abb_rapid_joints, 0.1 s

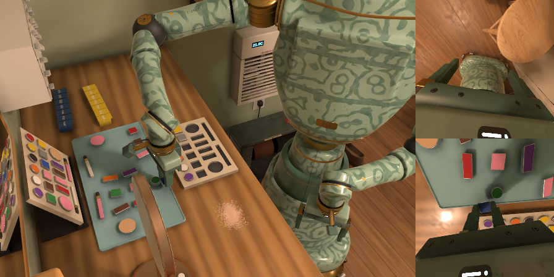R joints 71 65 -82 101 102 -90 101, 449 -372 847, 0 -1 -100, -61 -80 0, 25. L joints 17 8 -45 94 51 -117 85, 346 59 686, 0 0 -100, 0 -100 0, 110. Torso joints 322. Base. Camera 1029 -32 1651, -67 -25 -70, -36 93 1
T_ROB_R: MoveAbsJ [70.8,65.3,-82.4,100.8,102.1,-90.4,100.7], vmax, fine, tool0;
T_ROB_R: g_MoveTo 25.5;
T_ROB_L: MoveAbsJ [17.1,7.6,-45.4,93.9,51.4,-117.1,85.0], vmax, fine, tool0;
T_ROB_L: g_MoveTo 110.0;
Set_torso [322.2];
Set_base [0.0,0.0,0.0];

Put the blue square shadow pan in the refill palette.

T_ROB_R: MoveAbsJ [68.8,72.7,-82.8,111.2,100.7,-88.6,105.4], vmax, fine, tool0;
T_ROB_R: g_MoveTo 23.4;
